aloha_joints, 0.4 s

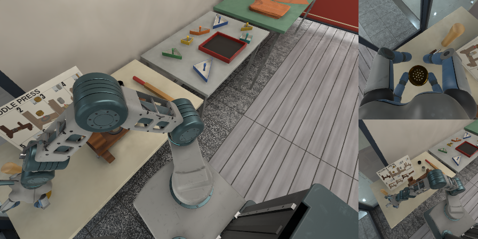R joints 30 -102 38 96 6 5 142, 426 463 155, 31 57 -76, 37 -81 -46, 64, tips 0 -35 155, 29 0 153, 0 49 157, -48 0 158. Torso joints 592. Base. Camera -7 117 792, 41 -36 -83, -66 -75 0
[0.524, -1.773, 0.669, 1.675, 0.112, 0.093, 2.474, 0.40, 0.000, -0.035, 0.155, 0.029, 0.000, 0.153, 0.000, 0.049, 0.157, -0.048, 0.000, 0.158, 0.592, 0.000, 0.000, 0.000]

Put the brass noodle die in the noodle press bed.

[0.669, -1.843, 0.426, 1.751, 0.137, 0.268, 2.478, 0.31, 0.000, -0.035, 0.155, 0.029, 0.000, 0.153, 0.000, 0.029, 0.153, -0.028, 0.000, 0.153, 0.592, 0.000, 0.000, 0.000]
